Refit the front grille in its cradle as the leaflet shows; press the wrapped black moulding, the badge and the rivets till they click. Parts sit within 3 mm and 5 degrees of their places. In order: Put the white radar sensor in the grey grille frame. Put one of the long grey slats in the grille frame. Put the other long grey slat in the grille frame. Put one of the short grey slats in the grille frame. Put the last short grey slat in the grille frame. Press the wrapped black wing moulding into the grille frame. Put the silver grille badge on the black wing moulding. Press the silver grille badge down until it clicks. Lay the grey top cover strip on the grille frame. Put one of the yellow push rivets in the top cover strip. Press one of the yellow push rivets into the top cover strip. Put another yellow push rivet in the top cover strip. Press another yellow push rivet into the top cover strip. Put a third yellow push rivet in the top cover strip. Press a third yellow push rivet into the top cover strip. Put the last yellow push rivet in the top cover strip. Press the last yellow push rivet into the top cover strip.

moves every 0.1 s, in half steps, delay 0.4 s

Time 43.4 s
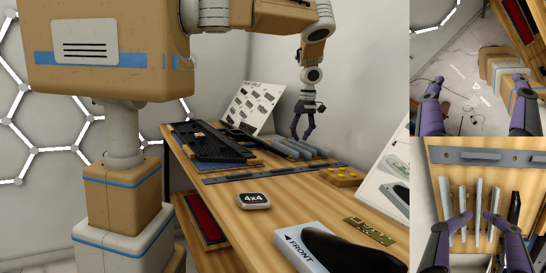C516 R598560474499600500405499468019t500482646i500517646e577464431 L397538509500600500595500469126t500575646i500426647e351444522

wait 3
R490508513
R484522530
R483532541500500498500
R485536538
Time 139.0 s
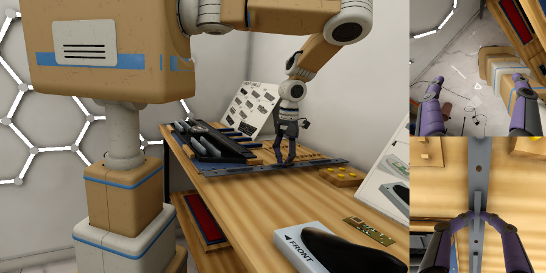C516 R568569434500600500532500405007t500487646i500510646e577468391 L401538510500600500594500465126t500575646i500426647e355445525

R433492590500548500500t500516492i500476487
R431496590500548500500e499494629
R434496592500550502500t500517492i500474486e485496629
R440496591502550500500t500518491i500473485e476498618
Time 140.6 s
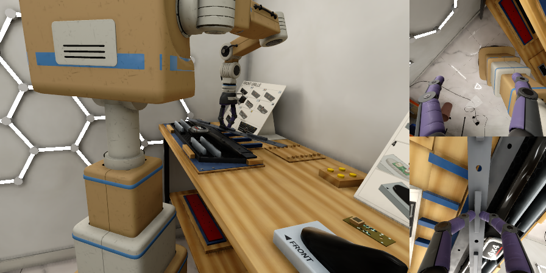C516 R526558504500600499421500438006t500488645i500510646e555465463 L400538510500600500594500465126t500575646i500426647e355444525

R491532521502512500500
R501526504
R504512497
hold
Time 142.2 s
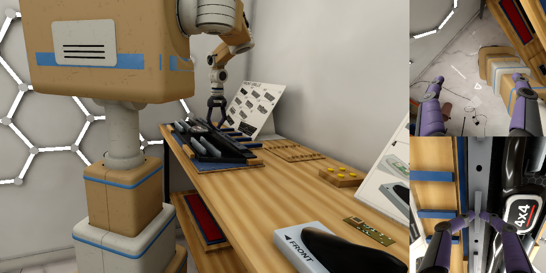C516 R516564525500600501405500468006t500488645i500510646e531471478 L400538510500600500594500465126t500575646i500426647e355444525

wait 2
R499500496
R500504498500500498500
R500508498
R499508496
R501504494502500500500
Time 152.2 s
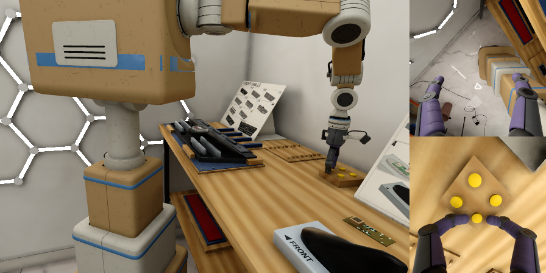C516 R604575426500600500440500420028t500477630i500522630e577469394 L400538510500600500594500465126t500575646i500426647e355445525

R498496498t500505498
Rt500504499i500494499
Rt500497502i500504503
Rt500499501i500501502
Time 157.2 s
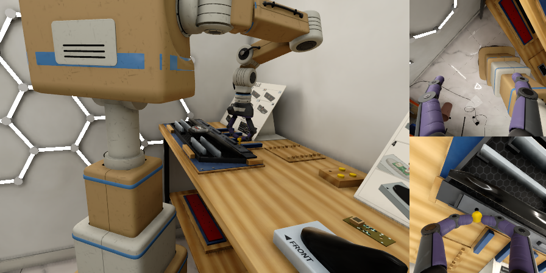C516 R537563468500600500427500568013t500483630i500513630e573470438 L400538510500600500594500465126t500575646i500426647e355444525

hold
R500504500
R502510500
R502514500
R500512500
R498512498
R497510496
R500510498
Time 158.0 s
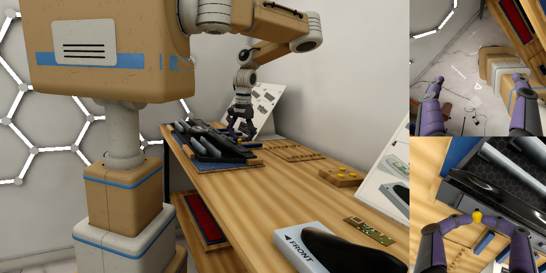C516 R537565468500600500427500568013t500483630i500513630e573471438 L400538510500600500594500465126t500575646i500426647e355444525

R500512498
R500510498
R498506498
R498502498
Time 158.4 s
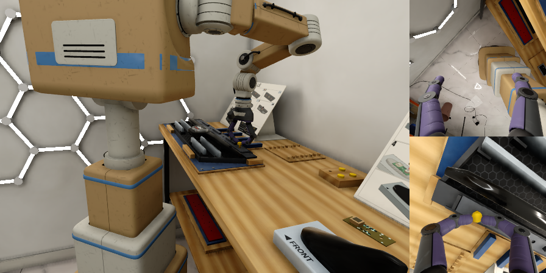C516 R537568468500600500427500568013t500483630i500513630e573472438 L400538510500600500594500465126t500575646i500426647e355444525

hold
R500500498
hold
Ri500494498
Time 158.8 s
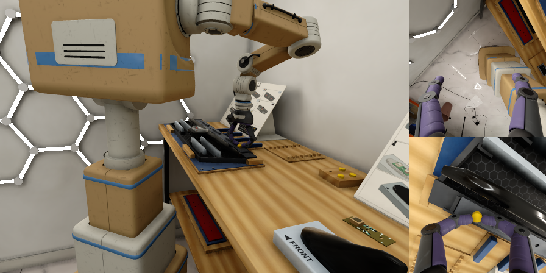C516 R537570468500600500427500568013t500483630i500513630e572474438 L400538510500600500594500465126t500575646i500426647e355444525

Rt500501499i500498499
Rt500499500i500501500
Rt500496500i500503500
Rt500494500i500505500
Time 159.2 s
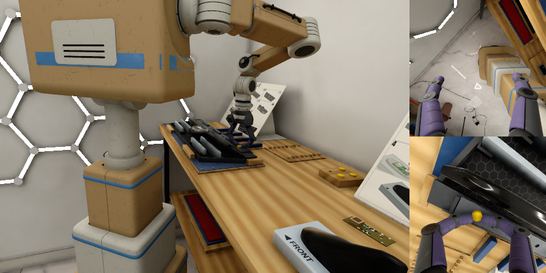C516 R537571469500600500427500568013t500484629i500513630e572474438 L400538510500600500594500465126t500575646i500426647e355444525

Rt500494501i500508501
Rt500498501i500506501
hold
hold
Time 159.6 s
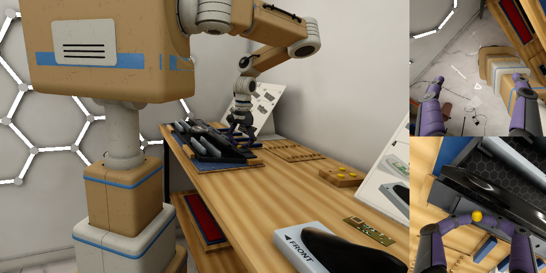C516 R537571468500600500427500568017t500481629i500515629e572474438 L400538510500600500594500465126t500575646i500426647e355444525

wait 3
R503484494
R508474487
R515484480
R517502478
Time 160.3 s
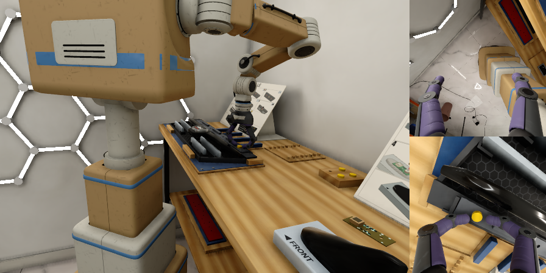C516 R537571468500600500427500568027t500478630i500521630e572474438 L400538510500600500594500465126t500575646i500426647e355444525

R512514484
R505518493
R499520496
R501524496498500498500
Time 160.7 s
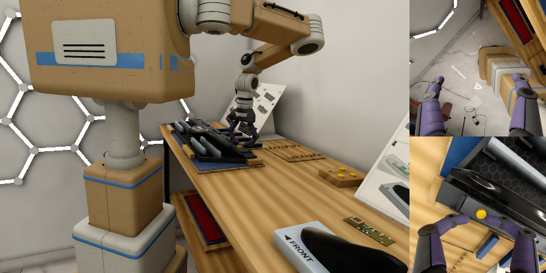C516 R540568466500600500427500568027t500478630i500521630e574473434 L400538510500600500594500465126t500575646i500426647e355444525

R503522494i500502506
Ri500503508
Ri500504510
Ri500505511
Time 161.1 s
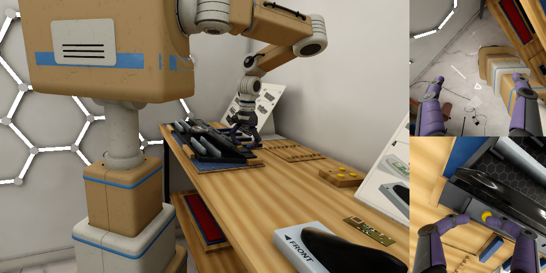C516 R540571465499600501427499568025t500478630i500519625e574474433 L400538510500600500594500465126t500575646i500426647e355444525

Ri500506512
Ri500507513
Ri500508514
Ri500509514
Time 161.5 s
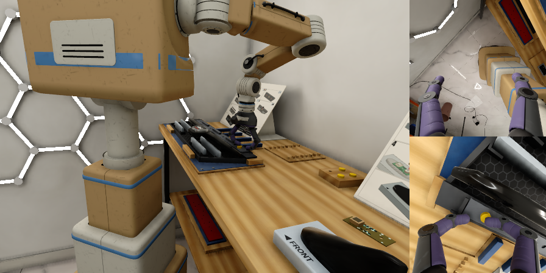C516 R540571466499600501427499568024t500478630i500519624e574474433 L400538510500600500594500465126t500575646i500426647e355444525

R507516489t500499500i500511514
R507496489
R511474488i500512512
R532458482e511466478
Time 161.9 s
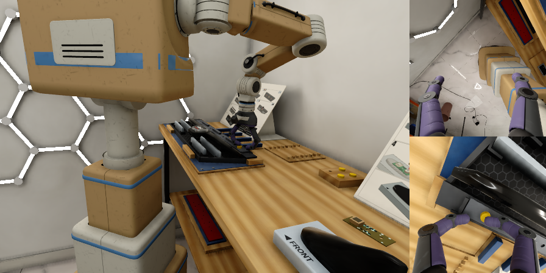C516 R540571466499600502427498568024t500478630i500518626e574474433 L400538510500600500594500465126t500575646i500426647e355444525

R557454470500498498500i500507503
R579466457i500496494
R594486451498498500500i500493492
R602496450498496500500i500493493
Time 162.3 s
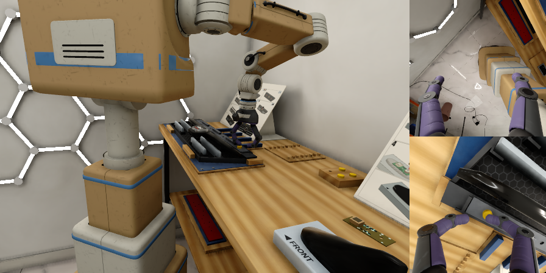C516 R542567464499600500427499568033t500477630i500527638e576470430 L400538511500600500594500465126t500575646i500426647e355445525

R604498450i500497496
R602498450500498498500
R602498448500498498500
R602496448500496498500
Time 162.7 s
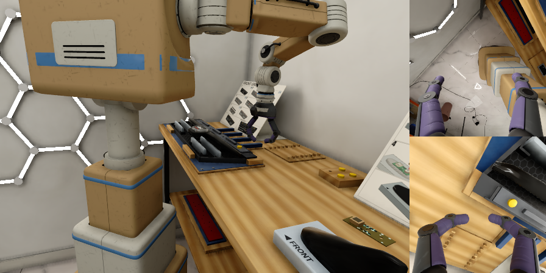C516 R557561457499600500426499567032t500477630i500525634e579467415 L400538510500600500594500466126t500575646i500426647e355444525

R600496450
R602496450500496498500
R600498450
R601498452499496496500
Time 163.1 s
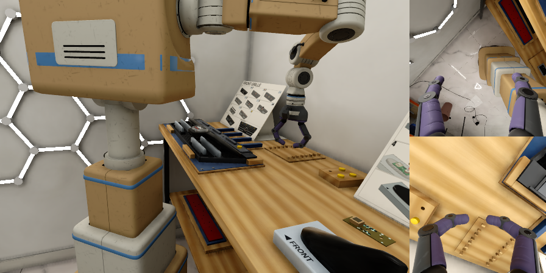C516 R579562446499600500425499566028t500477630i500522631e578467399 L400538510500600500594500465126t500575646i500426647e355445525

R593502455
R564516469
R530528486
R508522497500498498500
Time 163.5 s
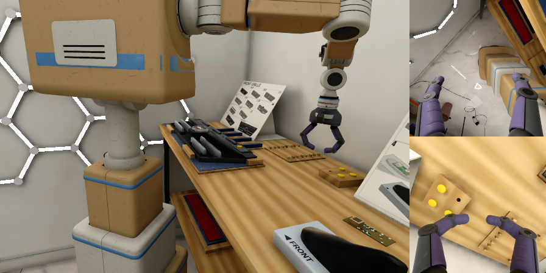C516 R601562435499600500423499564028t500477630i500522631e578467394 L400538510500600500594500465126t500575646i500426647e355445525

R500510500
hold
R496498499
hold
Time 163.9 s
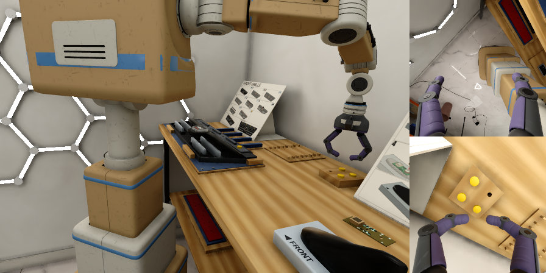C516 R615565428499600500423500563028t500477630i500522631e578469399 L401538510500600500594500465126t500575646i500426647e355445525

hold
hold
hold
R496496501
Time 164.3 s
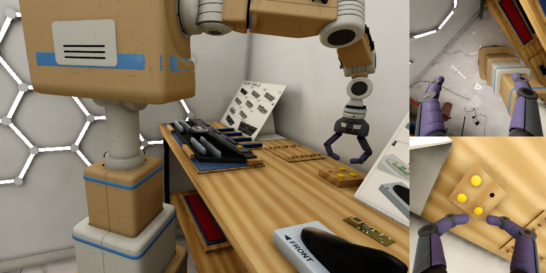C516 R616567428500600500422500563028t500477630i500522631e578469400 L400538510500600500594500465126t500575646i500426647e355445525

hold
R496496501
hold
hold
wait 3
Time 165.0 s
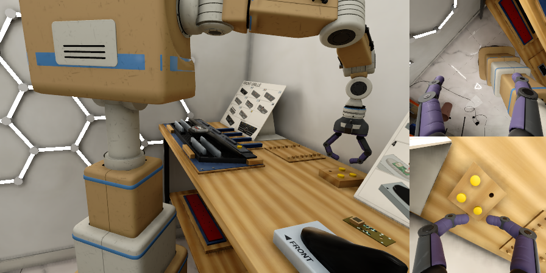C516 R615567429500600500422500563028t500477630i500522631e578469400 L400538510500600500594500465126t500575646i500426647e355445525

hold
R496514501
R496530503e501506524
R496536501
R496530501
R496518499
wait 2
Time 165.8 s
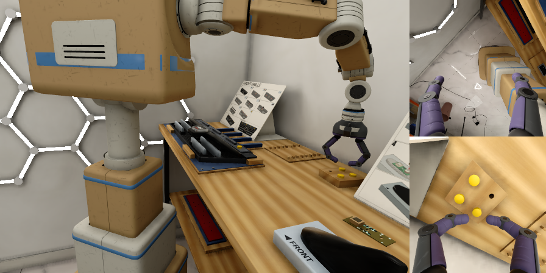C516 R615571429500600500422500563028t500477630i500522631e579470402 L400538510500600500594500465126t500575646i500426647e355445525

hold
Rt500504500i500495500
hold
hold
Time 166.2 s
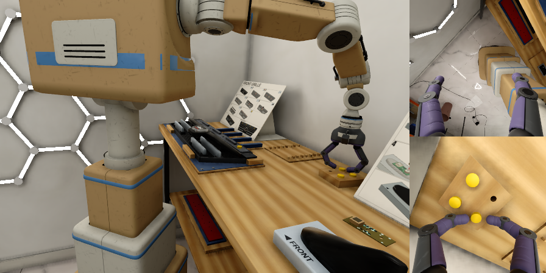C516 R615575429500600500422500563028t500477630i500522630e579471404 L400538510500600500594500465126t500575646i500426647e355444525

Rt500503500i500495500
Rt500503500i500495500
Rt500503500
Rt500504500i500495500
R498498498t500500499i500498499
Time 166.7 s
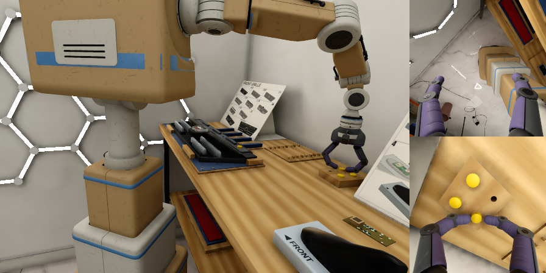C516 R615575429500600500422500563021t500480630i500518630e579471404 L400538510500600500594500465126t500575646i500426647e355444525

Rt500502498i500495497
Rt500504497i500492495
Rt500504498i500493496
Rt500505498i500492497
hold
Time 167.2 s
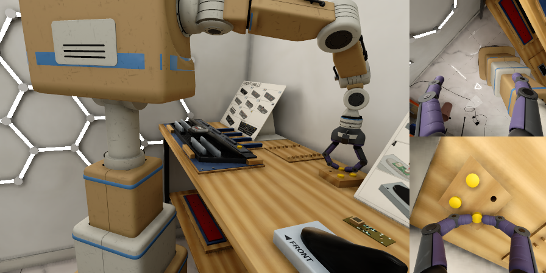C516 R615575429500600500422500563015t500483630i500514631e579471404 L400538510500600500594500466126t500575646i500426647e355444525

hold
R498474498
R496450501
R487428506500504500500
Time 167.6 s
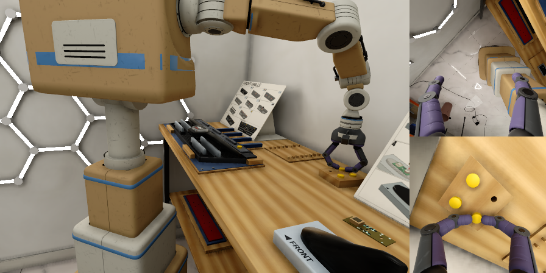C516 R615575429500600500422500563014t500483629i500513630e579471404 L401538510500600500594500465126t500575646i500426647e355444525

R472422514500508500500
R447438529500516500500
R425460544500522500500
R414482554498526502500
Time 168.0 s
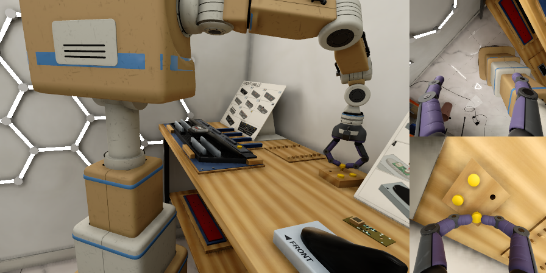C516 R615571429500600500422500563013t500483629i500513630e579469401 L401538510500600500594500465126t500575646i500426647e355444525

R409492559498530502500
R411498556500528502500
R414498552500526502500
R431498542500522502500
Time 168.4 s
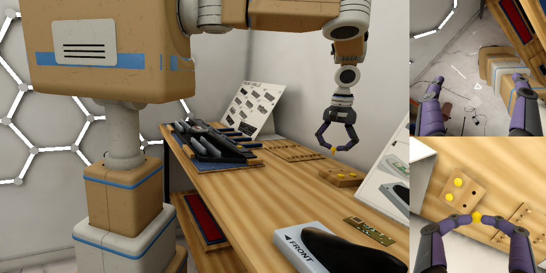C516 R606559435501600500429500570013t500483629i500513630e578466395 L400538510500600500594500466126t500575646i500426647e355444525

R451498527500514502500
R474498514502508502500
R488496504
hold
